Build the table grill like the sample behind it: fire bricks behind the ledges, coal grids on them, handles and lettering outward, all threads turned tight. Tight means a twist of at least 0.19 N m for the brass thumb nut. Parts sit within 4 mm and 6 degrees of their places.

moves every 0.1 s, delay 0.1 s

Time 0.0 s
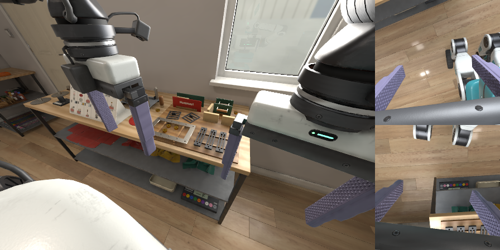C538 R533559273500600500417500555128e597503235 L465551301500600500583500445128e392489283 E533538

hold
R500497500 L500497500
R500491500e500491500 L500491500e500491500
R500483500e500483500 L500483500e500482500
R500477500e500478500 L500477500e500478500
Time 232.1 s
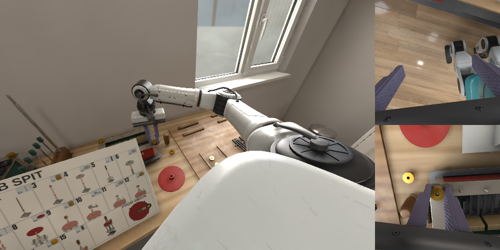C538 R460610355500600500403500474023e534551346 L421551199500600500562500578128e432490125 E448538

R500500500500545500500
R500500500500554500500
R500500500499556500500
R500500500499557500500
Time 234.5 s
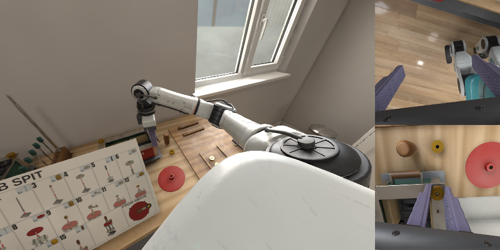C538 R460610355500600500526500404023e531562343 L421551199500600500562500578128e432490125 E448538

R500501500500500501500
hold
hold
R500501499500499500510
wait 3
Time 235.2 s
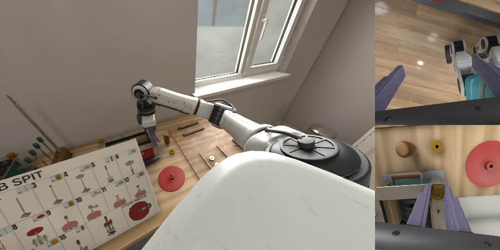C538 R460610355500600500526500403023e531562343 L421551199500600500562500578128e432490125 E448538

hold
R499501501
R499501501500496500500
R500501501500476500500
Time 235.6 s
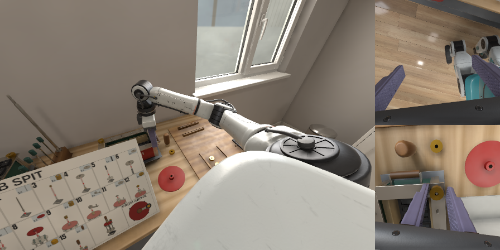C538 R460610355500600500527500404033e531562343 L421551199500600500562500578128e432490125 E448538

R500501501500455500500
R500501500500445500500
R500501499500443500500
R500501500500443500500
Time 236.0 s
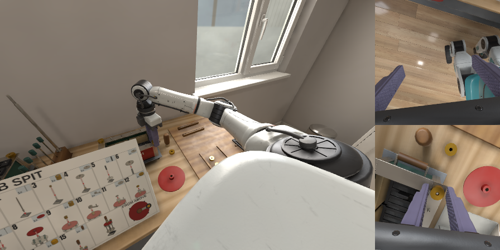C538 R460610356500600500574500432033e532560344 L421551199500600500562500578128e432490125 E448538

R500501501500444500500
R500501501500444500500
R500501499500444500500
R500501500500444500500
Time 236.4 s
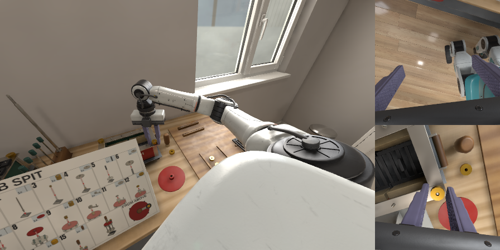C538 R460610355500600500599500512033e532558345 L421551199500600500562500578128e432490125 E448538

R500501500500443500500
R500501500500443500500
R500501500500443500500
R500501500500444500500
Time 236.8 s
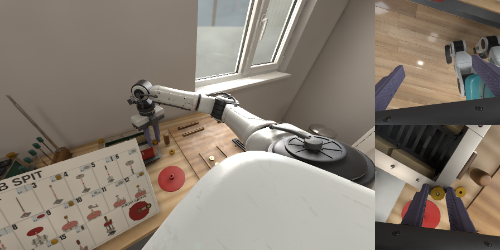C538 R460610355500600500556500583033e533556345 L421551199500600500562500578128e432490125 E448538

R501501500500444500500
R501501500500443500500
R500501501500443500500
R499501501500443500500
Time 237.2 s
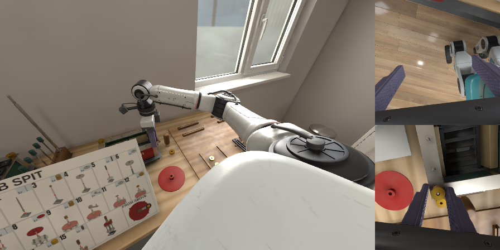C538 R460610355500600500474500597033e533554346 L421551199500600500562500578128e432490125 E448538

R499501500500444500500
R500501500500444500500
R501501501500443500500
R501501501500443500500
